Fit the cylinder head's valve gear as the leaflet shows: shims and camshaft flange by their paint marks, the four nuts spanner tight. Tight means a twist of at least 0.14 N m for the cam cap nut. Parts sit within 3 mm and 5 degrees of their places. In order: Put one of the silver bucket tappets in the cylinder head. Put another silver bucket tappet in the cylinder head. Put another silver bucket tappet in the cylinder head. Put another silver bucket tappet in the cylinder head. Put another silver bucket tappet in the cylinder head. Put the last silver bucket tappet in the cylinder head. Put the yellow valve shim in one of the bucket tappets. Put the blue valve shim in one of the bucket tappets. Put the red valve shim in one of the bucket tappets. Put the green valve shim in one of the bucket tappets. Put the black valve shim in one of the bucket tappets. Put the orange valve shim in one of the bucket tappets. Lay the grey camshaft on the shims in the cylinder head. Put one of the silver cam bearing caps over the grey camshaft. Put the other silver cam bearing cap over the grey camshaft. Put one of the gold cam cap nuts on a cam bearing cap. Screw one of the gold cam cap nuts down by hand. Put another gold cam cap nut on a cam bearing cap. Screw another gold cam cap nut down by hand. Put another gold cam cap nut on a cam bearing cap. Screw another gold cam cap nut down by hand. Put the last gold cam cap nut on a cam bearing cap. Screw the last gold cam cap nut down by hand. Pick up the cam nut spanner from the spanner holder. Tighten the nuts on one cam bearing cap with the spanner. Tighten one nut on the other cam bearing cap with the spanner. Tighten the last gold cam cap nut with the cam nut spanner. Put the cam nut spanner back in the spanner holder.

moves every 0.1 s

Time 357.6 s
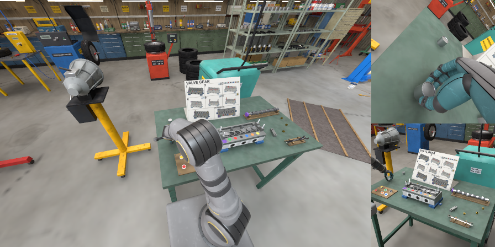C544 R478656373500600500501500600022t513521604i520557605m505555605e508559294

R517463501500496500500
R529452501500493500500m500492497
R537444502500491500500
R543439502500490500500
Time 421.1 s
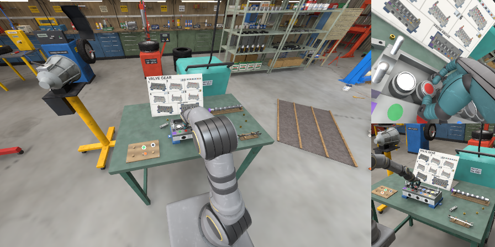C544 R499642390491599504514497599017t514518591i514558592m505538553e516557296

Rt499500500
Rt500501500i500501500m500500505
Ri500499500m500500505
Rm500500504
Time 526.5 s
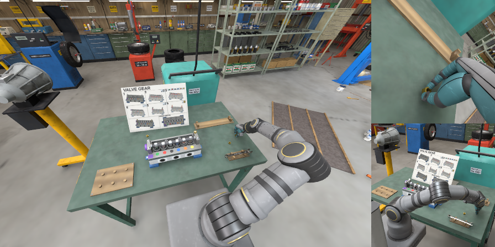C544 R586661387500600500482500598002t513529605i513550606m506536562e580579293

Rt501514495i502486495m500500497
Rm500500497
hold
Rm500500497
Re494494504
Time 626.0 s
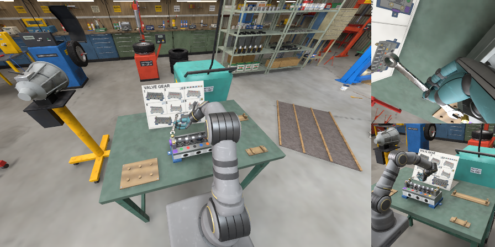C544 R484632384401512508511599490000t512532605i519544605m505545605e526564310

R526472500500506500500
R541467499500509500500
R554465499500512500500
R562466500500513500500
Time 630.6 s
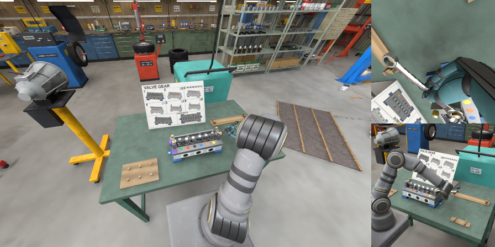C544 R564632374442512581498599484000t512532605i519544605m505546605e542556295

R504499483499525500500
R503499483499524500500
R502500483499523500500
R501500487500517500500
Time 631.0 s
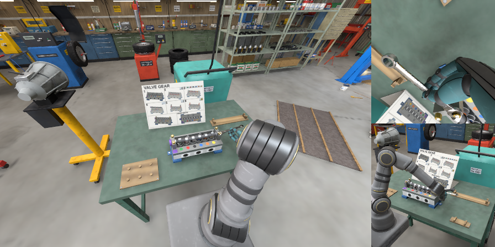C544 R566632371462512592495599485000t513532605i519544605m505546605e539552285

hold
hold
hold
hold
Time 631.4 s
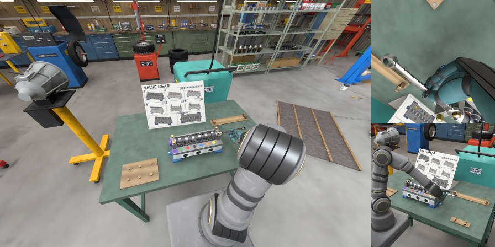C544 R566632368473512596493599486000t513532605i520544605m505546605e538551281

hold
R500500502499495500500
R500500505499490500500
R504500508500490500500
R509499510
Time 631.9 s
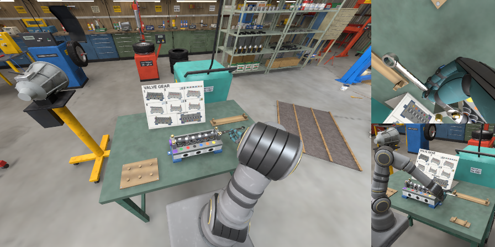C544 R566632369467513594494599484000t512532605i520544605m505546605e538551284

R513499510
R515499510
R511499507500499500500
hold
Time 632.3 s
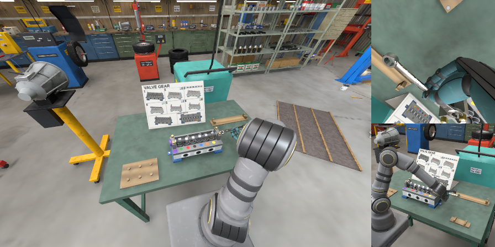C544 R570632372465512593494599485000t512532605i519544605m505546605e540553289

hold
hold
hold
R499491504500498500500m499494497
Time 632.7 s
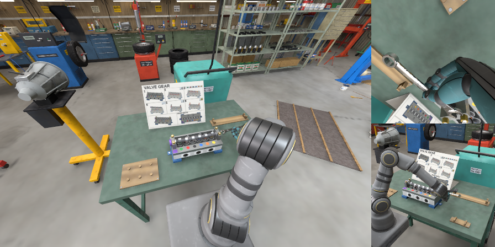C544 R571632373464512593494599485000t512532605i519544605m505546605e541553289

R498484508500495500500
R496480516500490500500
R493482523500484500500
R489487532500480500500
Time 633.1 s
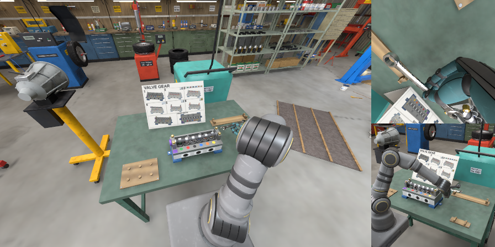C544 R569627377454512588496599484000t512532605i519544605m504546605e541554291

R487492539500478500500
R485498542500477500500e509525543
R485502542500477500500e510530544
R487509536500478500500e511531541
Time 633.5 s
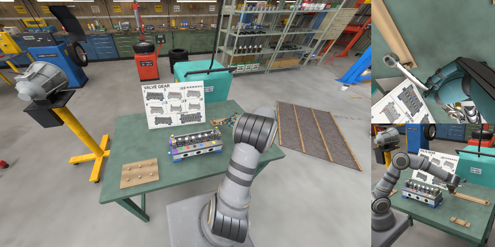C544 R564626389434513574500599483000t512532605i519544605m504546605e543560302

R490513529501481500500
R494515519501487501500
R496514510
R498510504
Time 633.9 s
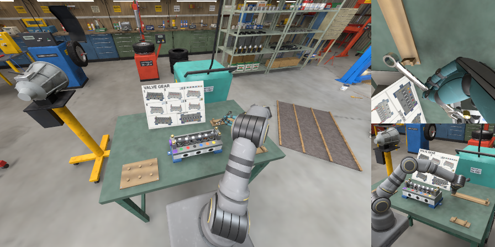C544 R561630394424512564502599484000t512532605i519544605m504546605e547568311

hold
hold
hold
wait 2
R499500498501500499500
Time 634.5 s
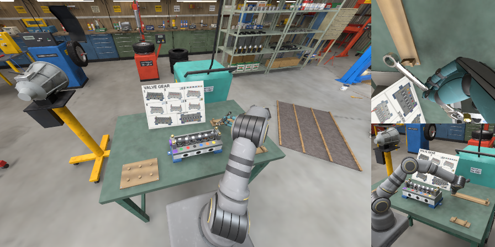C544 R562631395424512564502599484000t512532605i519544605m504546605e547569312

R497501496
R496502495502500499500
R496503494
R496503494
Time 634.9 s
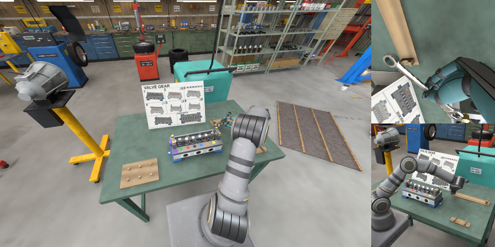C544 R561632394424512564503599485000t512532605i519544605m504546605e546568311

R497502494501500500500
R496501493
R496500493
R496500493
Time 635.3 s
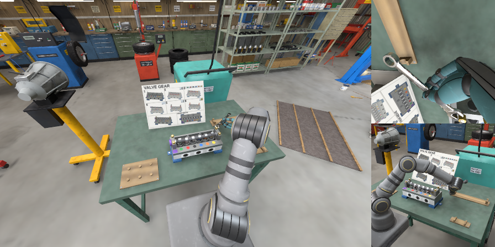C544 R560632391425511565503599486000t512532605i519544605m504546605e546566310

R496499493
R497500493
R497499494
hold
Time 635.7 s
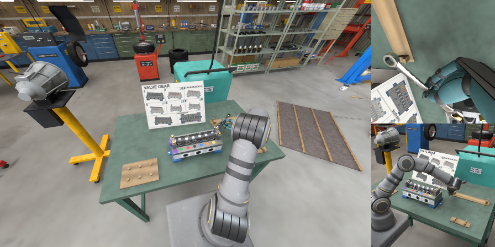C544 R559632389425511565503599486000t512532605i519544605m504546605e545565308

hold
hold
hold
R502500496500507500500
R505500491500514500500
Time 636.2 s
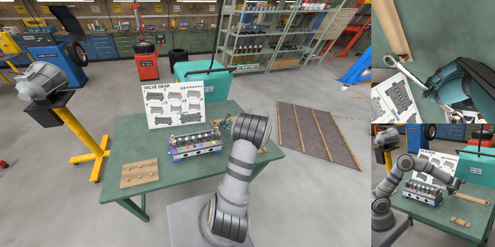C544 R558632389425511565503599486000t512532605i519544605m504546605e545564308

R506500487500521500500
R507499485500524500500
R506499484499524500500t501514495m500495498
R505499483499524500500
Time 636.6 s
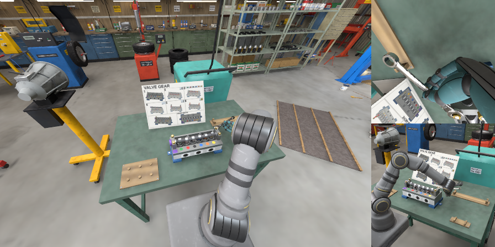C544 R561632385442511581499599487000t512532605i519544605m504546605e542559300

R504500483499524500500
R503500483500524500500
R502500483500524500500
R501500483500523500500
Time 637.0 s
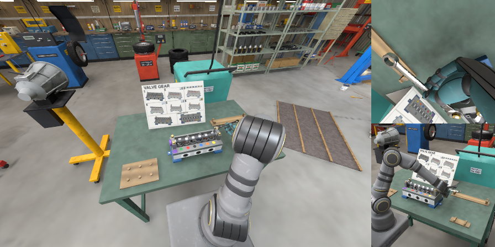C544 R563632381464511593496599487000t512533605i519544605m505546605e538554291

R500500487499517500500
hold
hold
R499500498
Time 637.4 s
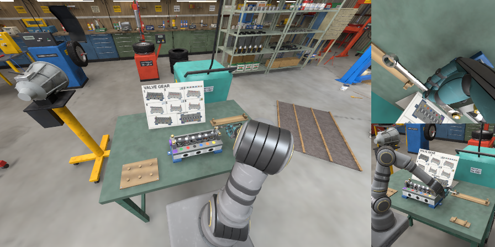C544 R564632378478511597494599487000t512532605i519544605m505546605e537552286

hold
R499500498500500500500
hold
hold
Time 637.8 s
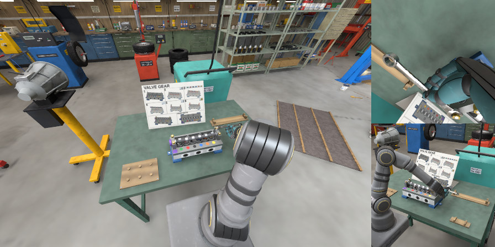C544 R564632378479511597494599487000t512532605i519544605m505546605e537552285

R499499503500494500500
R500499507500489500500
R504499510500489500500
R509499510
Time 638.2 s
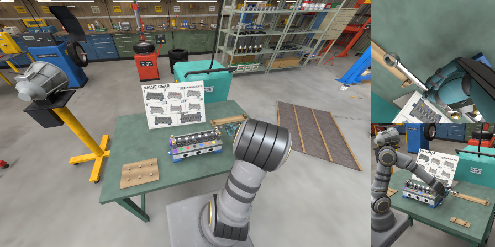C544 R564632379472511595495599487000t512533605i519544605m505546605e537553288

R514499510
R515499508
R511499506
hold
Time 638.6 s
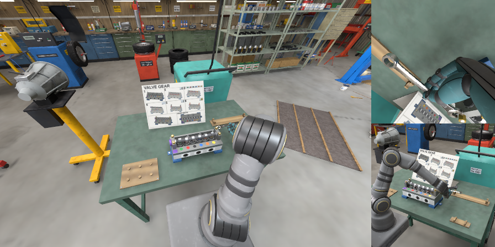C544 R568632382469511594495599486000t512533605i519544605m505546605e539554292

R503499502
hold
hold
hold
R501495500500499500500
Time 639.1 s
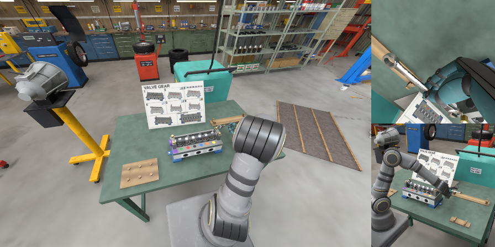C544 R568632382469511594495599487000t512533605i519544605m505546605e539554293

R503490499500497500500
R508488498498489499500
R513491496495479497500
R519494493493470495500
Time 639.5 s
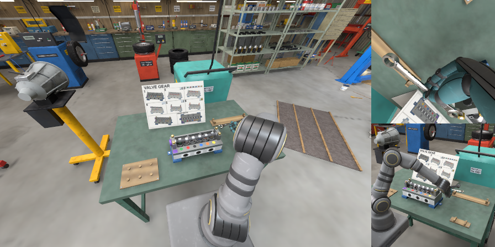C544 R570629381461513591497599485000t512533605i519544605m505546605e540555294

R523497491491463494500
R526498489491460492500
R527499489491459491500
R526499490492459490500
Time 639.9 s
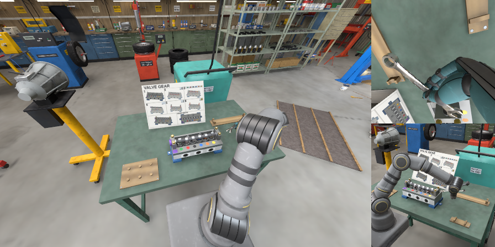C544 R576629378431525568513597478000t512533605i519544605m505546605e547562303

R524499491493459489500
R521499492492461485500
R519499493492463480500
R516498494493466475500
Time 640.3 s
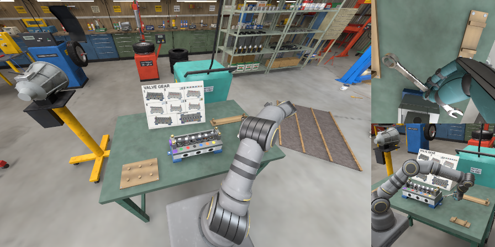C544 R582629374414541532536591480000t512533605i519544605m505546605e554571311

R514498495494468472500
R513499495497468472500
R513501495499466474500t503514495m500494497
R514503493501463479500
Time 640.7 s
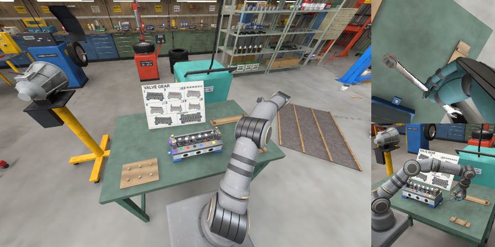C544 R587630371424565501565576493000t512533605i519544605m505546605e551572314

R516506492502460486500
R517508491503458491500
R518511492503457495500
R517512491503457497500
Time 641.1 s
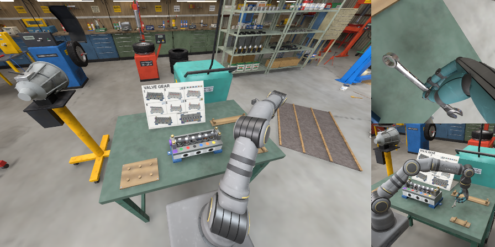C544 R593632367439575473571566525000t512532605i519544605m505546605e551572314

R516514491503457498500
R516515490503457498500
R516516491503457499500
R515517491502456500500
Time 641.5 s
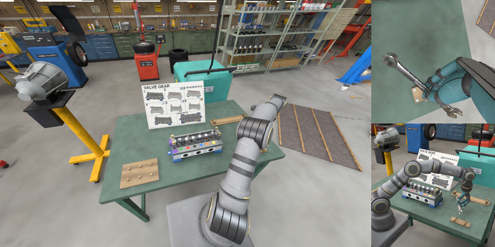C544 R598637364458577452553564556000t512532605i519544605m505546605e553573313

R514518491501456501500
R514518491501456501500
R513518490503457500500e505500498
R513517489506457500500
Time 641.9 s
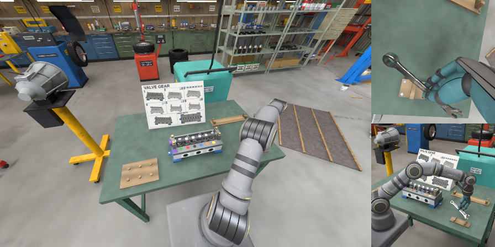C544 R603643360483577439522563574000t512532605i519544605m505546605e556574313

R512517489509459500500
R511515490510462501500
R510514491509468501500
R507513494507478501500
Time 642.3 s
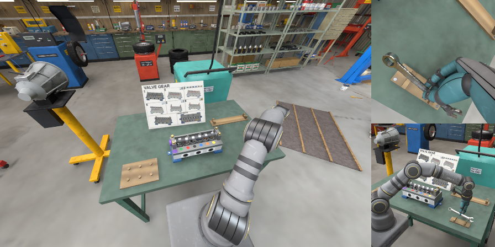C544 R608648358507583445489556582000t512532605i519544605m505546605e557572310

R504513497504487501500
R501510499
hold
R500502500
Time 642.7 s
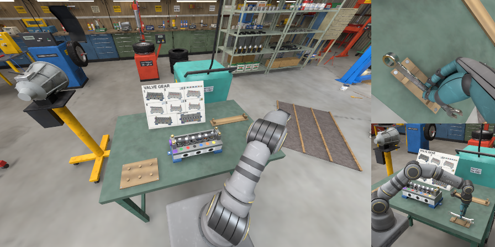C544 R609651357513585449479553582000t512532605i519544605m505546605e559572309

hold
hold
R499504500501503496500
R498509501502506492500
R497511501502507492500
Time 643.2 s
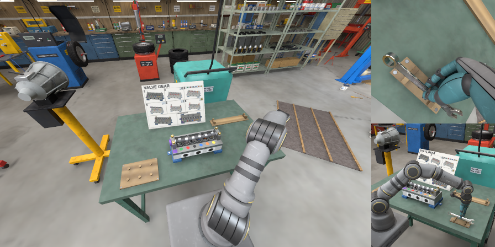C544 R609652357513585449481553583000t512532605i519544605m505546605e558571309

R498510501502505493500
R499509500
R499508500t502511496i499494497m500495497
Rt501504499i500498499m500498499
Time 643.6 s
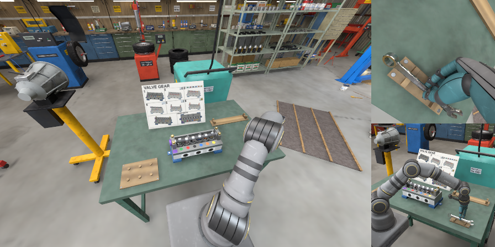C544 R609655357516585450489552585000t512532605i519544605m505546605e556570309

Rt500499500i500501500m500501500
Rt500499500i500502500m500501500
Rt500499500i500502500m500502500
Rt500498500i500502500m500503500
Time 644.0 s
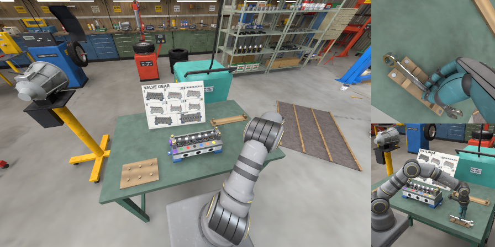C544 R609656357517585450489552585004t512530605i520546605m505547605e556570309

Rt500495500i499505500m500506500
Ri500506500
hold
Rt501499499
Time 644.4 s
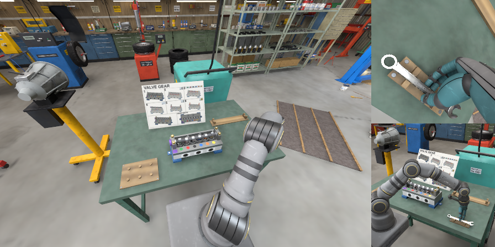C544 R609656357517585450489552585013t512526605i520551605m505553605e556570309

hold
hold
hold
hold
R499494504
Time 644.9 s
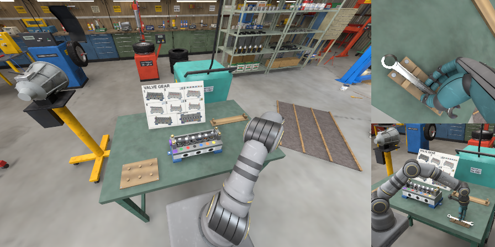C544 R609656357517585450489552585015t513526604i520553605m505554606e556570309

R498488507t500496500i500503500m500503499
R497482510t500491500i500509500m500509499
R497479510t500486500i500514500m500514500
R497472509t500488500i500512500
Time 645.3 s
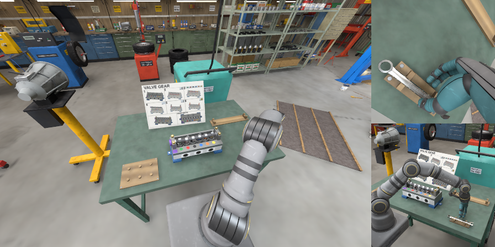C544 R608651360517585450489552585036t513515604i520564605m505565605e555570309

R497466508
R498463507
R498466505
R499473504
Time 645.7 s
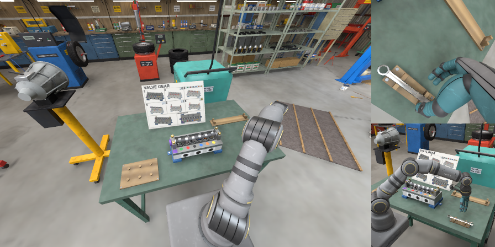C544 R607641361517585450489552585045t513510604i520568605m505568605e554568308

R499481503
R499489502
hold
hold
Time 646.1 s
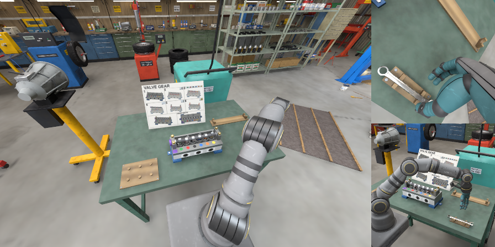C544 R607637362517585450489552585045t513510604i520568605m505568605e554568307

hold
hold
hold
hold
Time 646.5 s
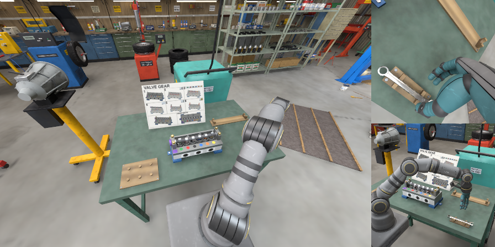C544 R607637362517585450489552585045t513510604i520568605m505568605e554568307

hold
hold
hold
